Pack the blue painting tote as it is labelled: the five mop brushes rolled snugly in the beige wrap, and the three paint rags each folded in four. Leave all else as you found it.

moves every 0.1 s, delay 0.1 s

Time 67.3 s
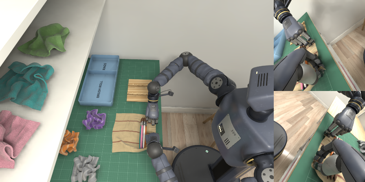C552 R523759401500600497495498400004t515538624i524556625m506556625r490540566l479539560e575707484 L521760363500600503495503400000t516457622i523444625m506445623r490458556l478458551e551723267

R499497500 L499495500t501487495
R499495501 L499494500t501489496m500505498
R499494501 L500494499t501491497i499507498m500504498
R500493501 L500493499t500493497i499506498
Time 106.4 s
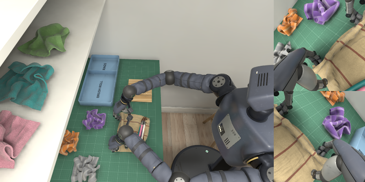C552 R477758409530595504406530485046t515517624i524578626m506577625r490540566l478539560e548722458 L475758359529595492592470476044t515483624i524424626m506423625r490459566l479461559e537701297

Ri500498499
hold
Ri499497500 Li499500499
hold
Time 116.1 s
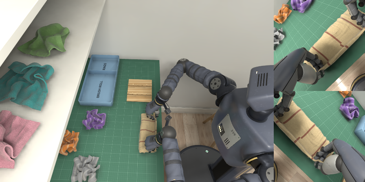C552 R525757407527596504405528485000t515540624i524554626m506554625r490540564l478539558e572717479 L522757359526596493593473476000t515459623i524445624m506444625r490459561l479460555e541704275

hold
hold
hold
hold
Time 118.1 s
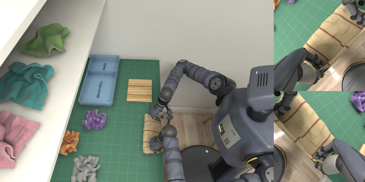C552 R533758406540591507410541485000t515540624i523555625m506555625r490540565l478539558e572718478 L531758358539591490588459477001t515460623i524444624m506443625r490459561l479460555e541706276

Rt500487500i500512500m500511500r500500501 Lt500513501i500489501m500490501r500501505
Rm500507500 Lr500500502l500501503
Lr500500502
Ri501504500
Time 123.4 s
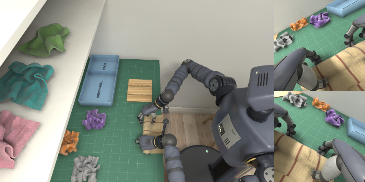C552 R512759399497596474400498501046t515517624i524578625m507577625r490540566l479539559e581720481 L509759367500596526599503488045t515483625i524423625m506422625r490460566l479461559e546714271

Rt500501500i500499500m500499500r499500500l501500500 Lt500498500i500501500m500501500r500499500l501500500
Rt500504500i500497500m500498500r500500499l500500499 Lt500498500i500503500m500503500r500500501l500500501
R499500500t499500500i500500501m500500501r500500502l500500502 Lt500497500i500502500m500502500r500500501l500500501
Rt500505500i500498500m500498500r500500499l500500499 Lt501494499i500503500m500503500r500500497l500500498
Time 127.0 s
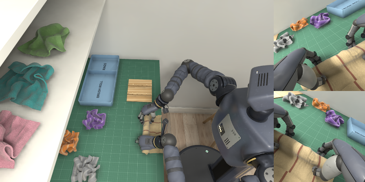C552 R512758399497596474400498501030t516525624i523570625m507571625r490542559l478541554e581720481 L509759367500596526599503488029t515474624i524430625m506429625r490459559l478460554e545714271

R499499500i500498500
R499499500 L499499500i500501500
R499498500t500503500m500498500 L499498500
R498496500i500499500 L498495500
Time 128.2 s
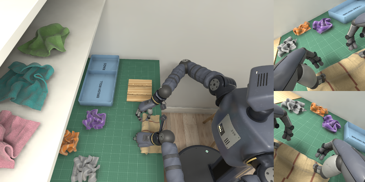C552 R507749399497596474400498501017t516533624i523565624m507565624r490542559l478541554e577719480 L505749367500596526599503488022t515470623i524433624m506433624r490459559l478460554e543709271

Rt499502501i500498501r500499506 Lt500499501i500503501m500503501
Rt500504500i500495500m500496500 Lt500497500i500505500m500505500l500500501
Rt500505500i500495500m500496500 Lt500496500i500506500m500505500
Rt500505500i500494500m500496500 Lt500496500i500506500m500505500
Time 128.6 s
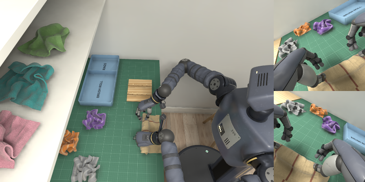C552 R507748400497596474400498501011t515535625i524561626m507561625r490540566l479539560e575718480 L505748367500596526599503488016t515468624i524437626m506437625r490460566l479461560e543707271

Rt500505500i500495500m500496500 Lt500496500i500506500m500505500
Rt500505500i500495500m500495500 Lt500496500i500506500m500505500
Rt500505500i500494500 Lt500496500i500506500m500505500
Ri500494500m500495500 Lt500496500i500506500m500505500
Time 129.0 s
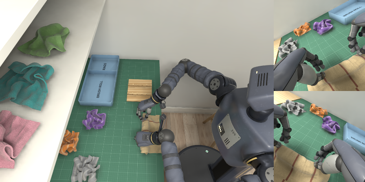C552 R507748400497596474400497501000t515541625i524555626m507555625r490540566l479539560e576718480 L505748367500596526599503488004t515463624i524444626m506443625r490460566l479461560e543707271

Rt500501499i500499499m499500500 Lt500498500i500503500m500503500
R500499499502500500500t500500499m500501500 L499497497498504500500t500502500i500496499m500497500
R500498497504501499500i500501499m500501500 L498494491496511501500t499501500i500496500m500498500
R500498495506501499500t500495500i500504500m500503500 L497492487494515502500t499505500i500492500m500494500
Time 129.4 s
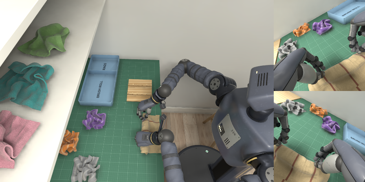C552 R507748399497597475400498501000t515542624i524553625m506554625r490540566l479539560e575718479 L504747366501597524599503484001t515462624i524447625m506445625r490460566l479461560e543707271

R500498494507501499500t500496500i500502500m500501500 L498492487494517501500t500502500i500497500m500498500
R501498494507502499500t500494500i500505500m500504500 L498491487494517501500t500506500i500494500m500493500
R501498495507502499500t500498500i500501500m500501500 L498491488494516501500t500502500i500498500m500498500
R501498494506501499500t500496500i500504500m500504500 L497492487494516501500t500506500i500494500m500494500
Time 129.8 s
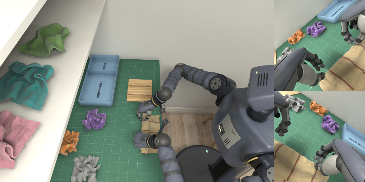C552 R507747397499599485400499504004t515537624i524557625m506557625r490540566l479539560e569722474 L503744360504599514591502460011t515466624i524440626m506440625r490460566l479461560e544701265

R500498493505501499500t500498500i500501500m500501500 L497494486495517501500t500502500i500498500m500499500
R500499493504501499500t500496500i500504500m500503500 L497495486496517502500t500505500i500495500m500495500e505489487
R501499492503500499500t500498500i500501500m500501500 L497497486498518502500t500501500i500499500m500499500e506490486
R501499491502500500500t500497500i500503500m500503500 L497497485499518502500t500504500i500497500m500496500e507494486
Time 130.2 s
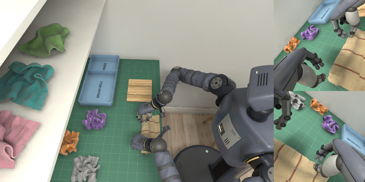C552 R507746395500600492400500505010t515534624i524559625m506559625r490540566l479539560e562725469 L502741354504600506578501438019t515470624i524436626m506436625r490460566l479461560e546696260

R500500491502500500500t500499500i500501500m500502500 L497498485499518501500t500501500i499500500m500499500e507500488
R500500490502500499500t500497500i500503500m500503500 L497497485499518501500t500504500i500497500m500497500e506500490
R501500490502500499500t500499500 L497499485499518502500t500501500i500499500m500499500
R501500491502500500500t500497500i500503500m500502500 L497498485499518502500t500503500i500496500m500497500
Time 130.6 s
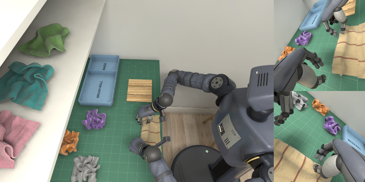C552 R508746391501600495400501505015t515532624i524562625m506562625r490540566l479539560e558727464 L501740347504600504559501419024t515473624i524434626m506433625r490460566l479461560e548694255

R501500491502500500500 L497498485499519502500t501500500i500499500m500499500
R500500491t500497500i500502500m500502500 L497498485499519502500t500503500i500497500m500497500
R500500491502500499500 L497499485499518501500t500501500i500500499m500499500
R501500491t500498500i500502500m500503500 L497498485498518501500t500504500i500497500m500497500
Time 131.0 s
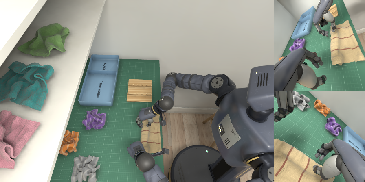C552 R508746387501600498400501505020t515529624i524564625m506564625r490540566l479539560e554728459 L499740341502600502534501406028t515475624i524431626m506431625r490460566l479461560e550696252

R501500490502500500500m500502500 L497498485498518502500
R501499493 L498499489499514501500
R500499497 Lt500501500
hold
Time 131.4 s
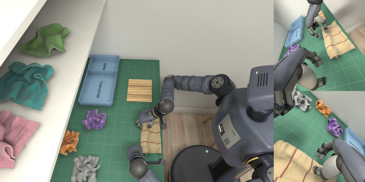C552 R508746384501600500400501505023t514528624i524566625m506566625r490540566l479539560e551729455 L498739335500600500513500401034t515478624i524429625m506429625r490460566l479461560e550697252

hold
hold
Rt500498501i500503501
Rt500489502i500513503m500507502r499500503l500500502
Rt500475502i499527502m499521502r499503528l502496514
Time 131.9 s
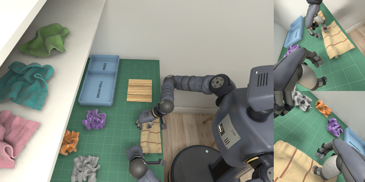C552 R508746384501600500400501505024t514527624i524567625m506566625r490540566l479539560e551729455 L498739335501600500513500401034t515478624i524429626m506429626r490460566l479461560e550697252

Rt501468499i497530499m498531501r497530552l498512540
Rt501470497i497526496m498531499r495559551l493543546
Ri498515497m498522498r497559529l491563529
Rm499511498r501535507l495552506
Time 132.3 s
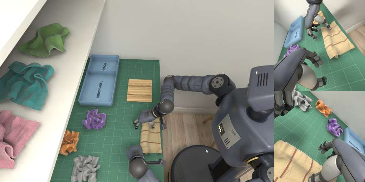C552 R508746384501600500400501505085t515497625i522598626m505596627r487564617l478548599e551729455 L498739335500600500513500401034t515478624i524429626m506429626r490460566l479461560e550697252

Rr502516498l499528494
Rt500501500i500498501m500500499r501506498l500510496
R500501500t500503501i500496501m500499500
R500502499t500509503i500493502m500496501r500498499l500499500
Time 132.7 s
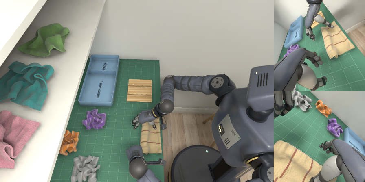C552 R508746384501600500400501505096t515488623i521605624m504606625r488603622l472601604e551729455 L498739335500600500513500401034t515478624i524429626m506429626r490460566l479461560e550697252

R500502499t500505501i500501500m500499500l500498501
R500502498t500508501i500502499m500498500r500496500l500497502
R501502498t500501500i500503499m500497500r500497500l500501500
R501502499t499501499i500500499m500495500r500497500l500499500
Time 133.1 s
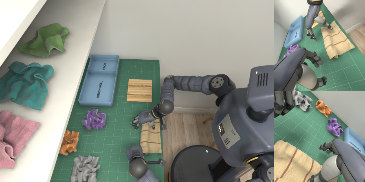C552 R508747383501600500400501505091t516496625i521600626m504604625r488601621l472601604e551730454 L498739335500600500513500401034t515478624i524429626m506429626r490460566l479461560e550697252

R500502499t499501499i500501499m500495500r500496500l500497502
R500502499i500502499m500495500l500498501
R500502499t500504500i500497498m500495500r500496500l500496502
R500502499i500497498m500495500r500496500l500499501
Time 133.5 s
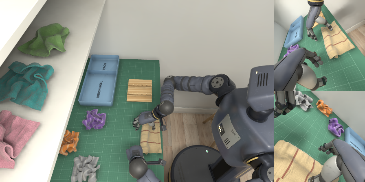C552 R508748383501600500400501505084t515498624i521595627m504598625r488597621l472598605e551730454 L498739335500600500513500401034t515478624i524429626m506429626r490460566l479461560e550697252

R500502499t500505500i500508498m500495500r500495500l500498501
R500501499t500503500i500507499m500499500r500497500l501497501
R500501499t500507501i501500500m500499500r500497500l501495502
R500502498t500504500i500496500m500496500r500496500
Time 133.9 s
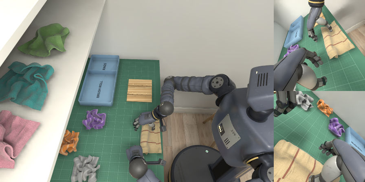C552 R508749382502600500400502505079t515503624i521600626m504593625r488592621l472595607e551731454 L498739335500600500513500401034t515478624i524429626m506429626r490460566l479461560e550697252

R501502498t500505500i500490500m500495500r500495500l500496501
R501502499i500490500m500495500r500495500l500496501
R500502499t500504500i500490500m500495500r500495500l500496500
R500502499t500504500i500492500m500495500r500495500
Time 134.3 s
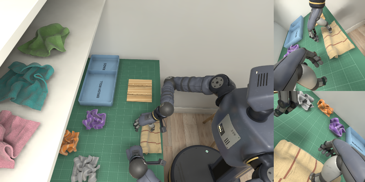C552 R508750382501600500400501505066t515508624i521590626m504588625r488587621l473586610e551731453 L498739335500600500513500401034t515478624i524429626m506429626r490460566l479461560e550697252

R500502499t500504500i500497500m500495500r500495500l499502499
R500502499t500504500i500497500m500495500r500496500l499503498
R500503499i500496500m500495500l499506498
R501506499t500503500i500498500m500499500l499508498
